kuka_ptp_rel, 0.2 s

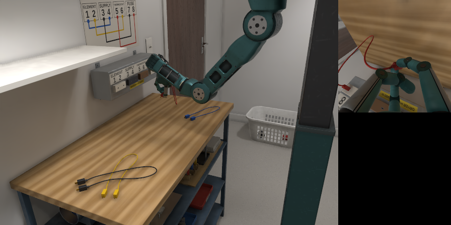R joints 9 33 85 -59 -104 -81, 567 -222 136, 30 -38 -87, 54 82 -18, 21, tips 0 30 106, 12 7 150, -11 6 149. Torso joints 718. Base. Camera -57 1010 603, 40 -83 -39, -90 -43 -4

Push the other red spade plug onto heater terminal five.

PTP_REL {A1 -2.32, A2 -2.03, A3 0.41, A4 -5.55, A5 2.57, A6 11.20}
GRIP(5.7)
